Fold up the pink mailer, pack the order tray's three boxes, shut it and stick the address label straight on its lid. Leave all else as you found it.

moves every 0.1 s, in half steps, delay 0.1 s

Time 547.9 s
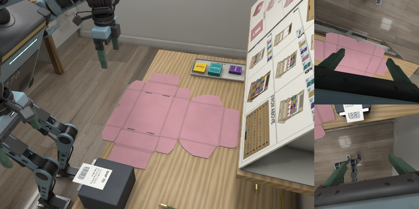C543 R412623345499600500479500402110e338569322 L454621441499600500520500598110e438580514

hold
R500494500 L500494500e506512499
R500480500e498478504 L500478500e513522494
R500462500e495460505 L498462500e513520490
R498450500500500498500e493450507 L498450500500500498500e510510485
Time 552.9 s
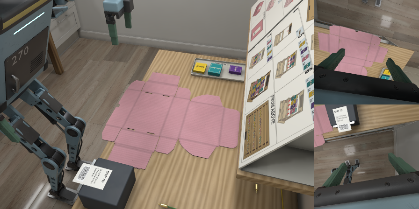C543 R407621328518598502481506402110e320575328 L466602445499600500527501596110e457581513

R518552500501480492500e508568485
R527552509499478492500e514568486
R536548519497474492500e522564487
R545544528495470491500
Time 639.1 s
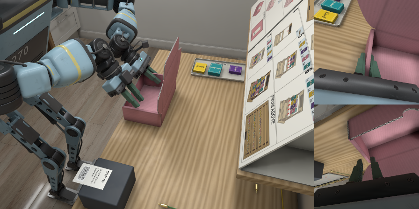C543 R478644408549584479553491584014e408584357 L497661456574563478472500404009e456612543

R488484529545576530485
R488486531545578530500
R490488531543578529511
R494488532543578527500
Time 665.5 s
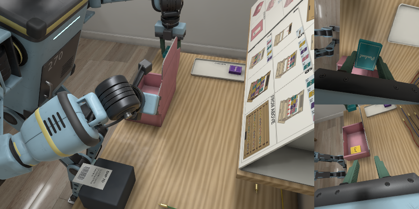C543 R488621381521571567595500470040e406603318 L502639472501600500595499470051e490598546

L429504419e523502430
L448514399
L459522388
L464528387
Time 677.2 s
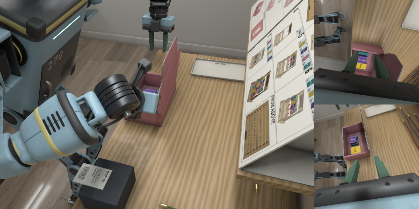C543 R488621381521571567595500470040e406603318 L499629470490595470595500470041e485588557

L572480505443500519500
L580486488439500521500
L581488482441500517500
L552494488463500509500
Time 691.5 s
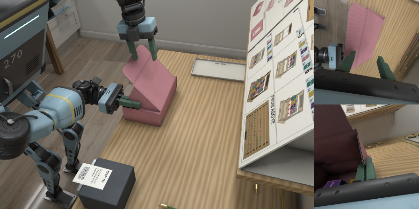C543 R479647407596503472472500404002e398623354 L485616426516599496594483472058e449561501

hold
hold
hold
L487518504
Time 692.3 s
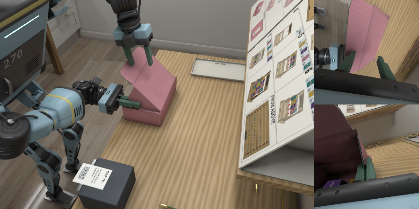C543 R479647408596503472472499404002e397624355 L481622429518598494594481473057e451562505

L504550500495500479500
L516542498492500471500
L525530495490502467500
L531520492490502465500
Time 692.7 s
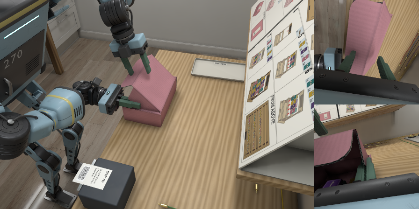C543 R479647407596503472472499404002e398624354 L481631428534593490590465474058e451561507

L529514492492500469500
L515510496498500488500e497496494
L502508500503500508491e500502498
L494506503506500519500
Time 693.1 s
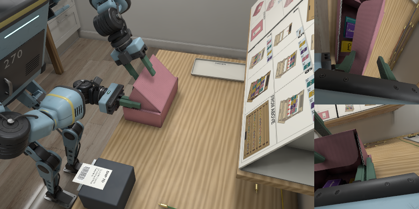C543 R480647407596504471471499404002e398623355 L485633427544589487585454475055e450560506

L489506505507500521487
L487506504507500523500
L487504504507498523500
L494504501504500515500
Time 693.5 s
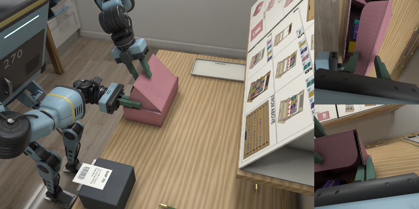C543 R480647407596504471471499404002e398623355 L482634428531595491591468473042e451563506

L498502500501500506500
L500502500500500502497
hold
R500500500500500498520
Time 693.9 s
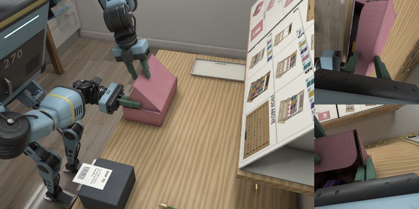C543 R480647407596504472472499404002e398623354 L481634428526596492592473473042e452564506

R500498500
R492496501
R451496508
R410494509e478510479
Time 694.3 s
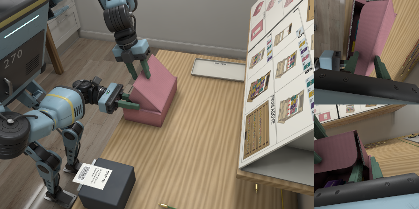C543 R478646408596503472472500404022e396624354 L481635428526596492592473473041e452564506

R407482483e469496460
R427468451498500502500e457476440 L500504500500500498500
R448466433489494509500e445454425 L496512501498498486500
R464470431478490517500e439436422 L492524503493498473500
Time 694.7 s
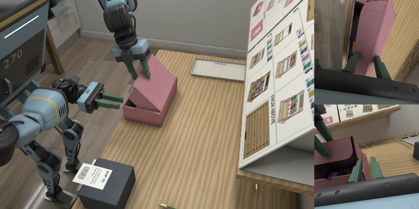C543 R459641400596505474474496404022e387620342 L481635428530595491591469473041e451563506

R475478440462484528500e440426430 L487532504490500467500
R480488453453478535500e443420443 L485536504489500462500
R487496472467484524500 L489528505491500475500
hold
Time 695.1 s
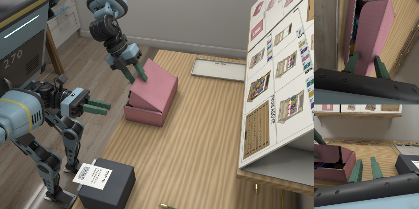C543 R454638390597519483490466407022e376605330 L478642429551584485581446476041e450560506

hold
R502500500500500500500 L502500500500500500500
hold
hold
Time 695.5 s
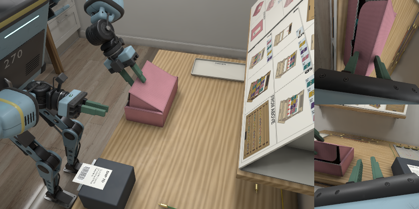C543 R454638390597519483491465407022e376605330 L478642429552584484581446477041e450560506

hold
hold
L500502500
hold
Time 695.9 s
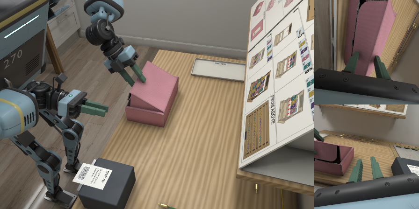C543 R454638390597519483490465407022e376605330 L478642429552584484581446477041e450560506

hold
R541516525523490509478
R580532550546482518500
R588536557550482518500e536504523
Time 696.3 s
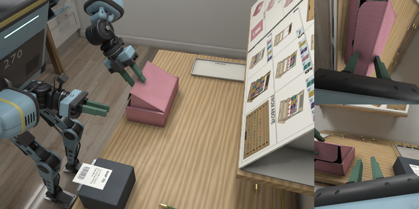C543 R463641395596527493498480402007e379606331 L478642429552584485581446477041e450560506

R576536554540484515500e535506525
R557530545523488509500e533514526
R538526535509494505500e531516526
R520526521e522514519
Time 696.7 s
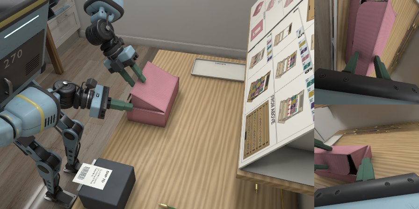C543 R475647404594534506507499400000e386608337 L478642429552584485581446477041e450560506

R507522507e507512509
R500516500e501510504 L504502499
Re500506502 L509502495
L511502495
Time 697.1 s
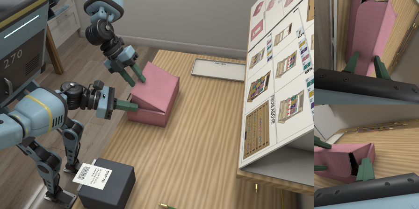C543 R476650406594533506507500400000e387610338 L478642429552584485581446476041e450561506

L513502494500498500500
hold
hold
R500510500 L504502499500500500500
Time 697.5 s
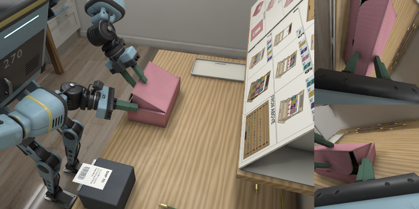C543 R476650406594533507507500400000e387610338 L480642429552584485581446477041e450561505

hold
hold
L508502499
L510502497
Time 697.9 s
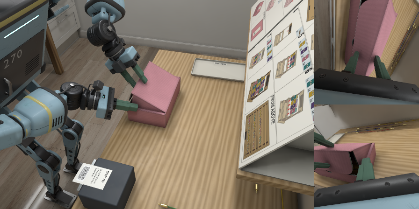C543 R476650406594533507507500400000e387610338 L480642429552584485581446477041e450561505

L512502498
L512502498
L510502497
hold
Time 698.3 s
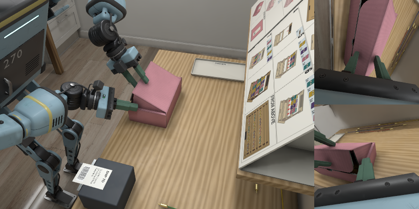C543 R476650406594533507507500400000e387610338 L481642428551584485581446477041e451562505

L504502499500502500500
hold
hold
R500510500 L508504499499502496500
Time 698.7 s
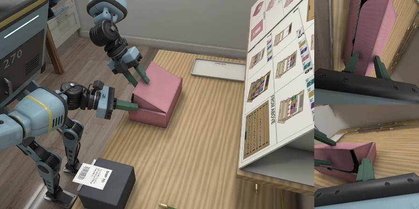C543 R476650406594533507507500400000e387610338 L481642428551585485581447476040e451562505

R502510500 L512508498497504492500
L510516499496504485500
L504522499494502481500
R500502498 L500520500494500483500
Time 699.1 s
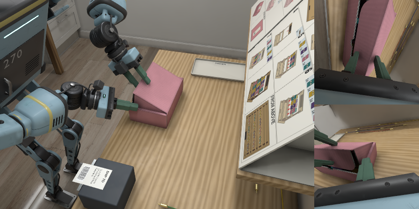C543 R477650406594533507507500400000e387610338 L483644428557580482576440475041e451563505

R493488493500500502512 L500514500497500494510
R458474467e460476465 L496508503506500517500
R421464440498500500522e421468440 L489504505513498540500
R408462428494498503500e401462435 L485504504516498550500
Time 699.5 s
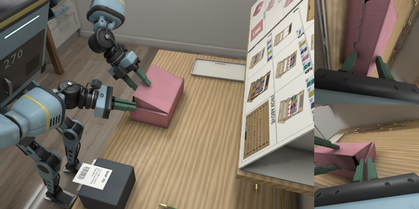C543 R468645399594534506507499400022e378606331 L482646429550585484581447474052e451564505

R420460432485494506500e402454446 L488508502516500552500
R447472443466486512500e424442462 L492516501511502540500
R468482452447480518500e450432478 L494524501507502523500
R477490455437476522500e471428490 L496532500
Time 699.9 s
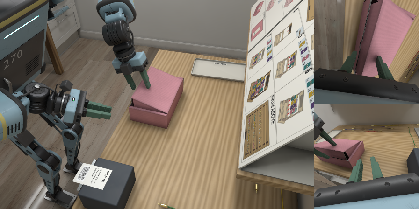C543 R455639387590543506517477404022e362594323 L479648429524597492592475470051e453569504

R477492455435474522500e480430500 L498534500502500502500
R477492457435474522500 L500532500
R477492455435476522504 L500526500
R474498448439476523500e476468499 L502518500
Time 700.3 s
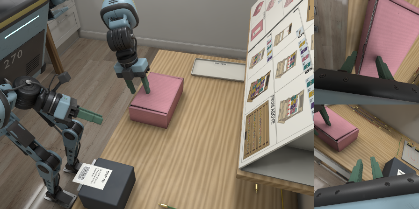C543 R450637377581558497540441430025e358580323 L479654429523597492592476470051e454572503

R471502440441478521500e463494489 L502502502
R461510425447480518500e443522485 L503470506500500504500
R455518410454482516504e420540480 L508434513499500510500
R446524397460486513500e401548484 L527418527498500518500
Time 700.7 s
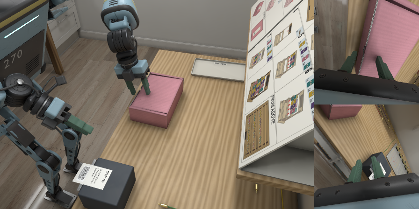C543 R443638364574565486556427461029e345584320 L480650430521597492593477470051e454570506

R446526399466488512500e398548493 L541428541495502528500
R466518435479492507500e432534500 L553436547494502532500
R489508476 L551444545494502532500
L533466528496502520500
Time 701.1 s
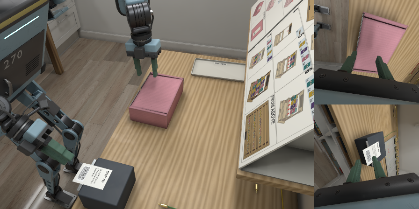C543 R434643347571567478564426480030e331591319 L490633440499599487595497470051e455571514

L511492511
L500498500500500500500
hold
R505502507498500498500
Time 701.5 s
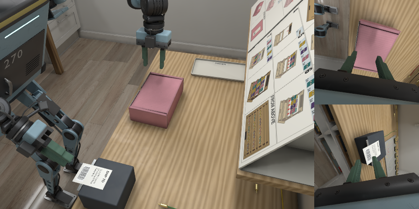C543 R434643347571567478564426480030e331591319 L491632441495599486595500469051e456572515

R532512534494500487500
R555522559491500475500
R545522546490500467500
R518518514490500465500
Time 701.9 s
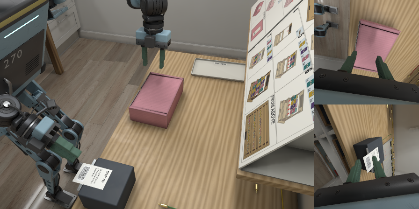C543 R442646355579556475554417484030e345593319 L491632441496599486595500469051e456572515

R500514496490500465500
R501514492488500464500
R509514491488498466500e512528503
R519514492491498473496
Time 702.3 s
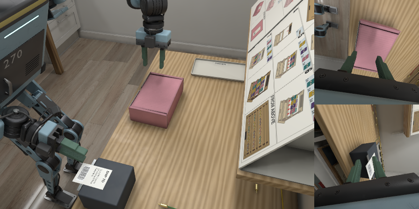C543 R443649354591529472527404491030e345600319 L491632441496599486595500469051e456572515

R529510492495500479500 L500502500
R531506490496500487500
R523502493497500494500
hold
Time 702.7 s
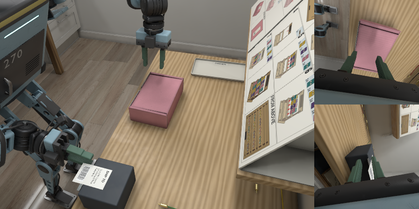C543 R449651353594518471517402495026e351603320 L491632441496599486595500469051e456572515

hold
R498498500500500500474
R500500500
hold
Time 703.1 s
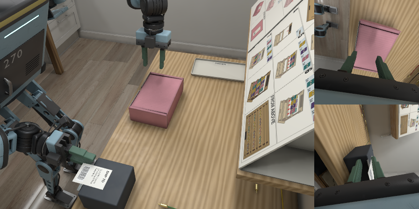C543 R449651352594517471517402495013e351603320 L491632441496599486595500469051e456572515

R500502500
hold
hold
R498504500500500502522
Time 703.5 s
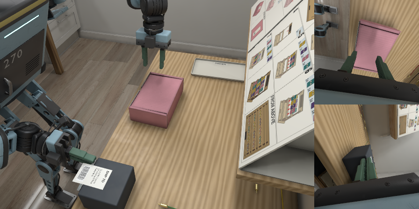C543 R449650353594516471516401495003e351603320 L491632441496599486595500469051e456572515

R496500500
R484496500
R472496497
R470500480
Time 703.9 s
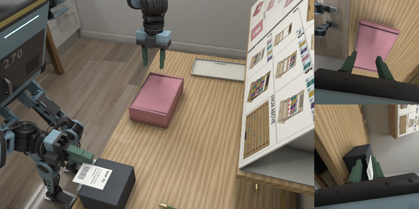C543 R446650352594517471516401495025e347603320 L491632441496599486595500469051e456572515

R477502461
R486502452
R495502455
R499500474
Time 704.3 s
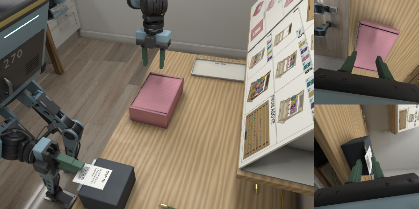C543 R443650343594517471516401495025e338602319 L491632441496599486595500469051e456572515

R501500490
hold
R500500500500500500474
hold
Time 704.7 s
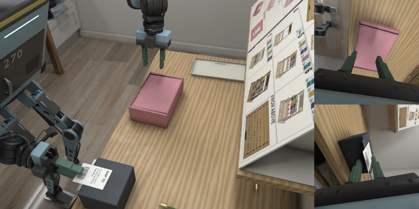C543 R443650342594517471516401495020e337602319 L491632441496599486595500469051e456572515

hold
hold
hold
hold
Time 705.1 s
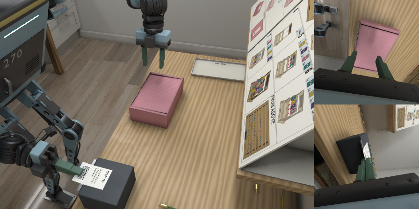C543 R443649342594516471515401495000e337602319 L491632441496599486595500469051e456572515

hold
R496496503 L502498498500500500460
R487482508 L502498498500500500460
R469462520 L505500495498500500460
R459450535 L505502491494500499470
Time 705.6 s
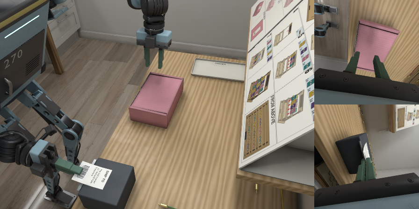C543 R441647343594517471516401495000e333601319 L492632441496599486595500469023e456572514

R483458552e506486497 L508504487490498499500
R516472566e566490500 L512506485490498501500
R543484578502500502500 L514508486492500501500
R556494584 L512506485492500499500
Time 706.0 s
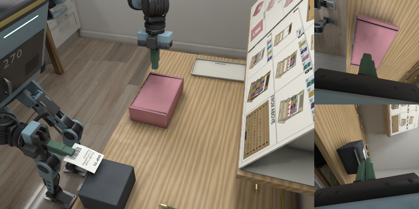C543 R440639355594517471517402495000e343599319 L494633438496598480595498470000e456574514

R560496586500502502500 L510504485490500499500
R560494586e634506541 L510504487490500501500
R560494586e625502550 L512506487492498501500
R560494586502502502500e612502554 L512506487492498499500
